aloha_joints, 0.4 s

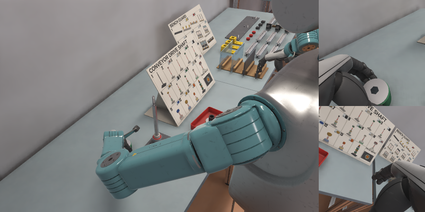R joints 51 86 -59 134 47 -60 59, 404 -338 213, 0 0 -100, 100 0 0, 96, tips 15 -12 123, 21 106 124, 4 106 125. L joints 52 45 -73 68 59 -22 48, 588 290 23, 8 -41 -91, -98 -19 0, 51, tips 16 -12 125, 24 -78 126, 6 -79 126. Torso joints 352. Base. Camera -194 554 844, 69 -39 -61, -54 -84 -6
[0.908, 0.793, -1.269, 1.184, 1.035, -0.388, 0.841, 0.53, 0.016, -0.012, 0.125, 0.024, -0.078, 0.126, 0.006, -0.079, 0.126, 0.890, 1.506, -1.032, 2.347, 0.827, -1.043, 1.027, 1.00, 0.015, -0.012, 0.123, 0.021, 0.106, 0.124, 0.004, 0.106, 0.125, 0.352, 0.000, 0.000, 0.000]

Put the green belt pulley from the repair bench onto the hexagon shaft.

[0.914, 0.822, -1.250, 1.244, 1.005, -0.429, 0.879, 0.35, 0.017, -0.034, 0.121, 0.023, -0.069, 0.124, 0.007, -0.067, 0.123, 0.889, 1.507, -1.032, 2.348, 0.827, -1.042, 1.027, 1.00, 0.015, -0.012, 0.123, 0.021, 0.106, 0.124, 0.004, 0.106, 0.125, 0.352, 0.000, 0.000, 0.000]
